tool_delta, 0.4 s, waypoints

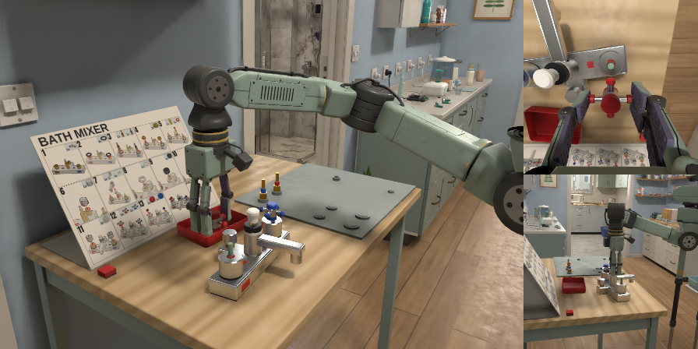R -89 354 741, 1 100 0, -57 0 -82, 57. Base. Camera 495, 0 34 94, 100 0 0

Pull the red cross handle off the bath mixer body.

R435501549500499533491 B499500500
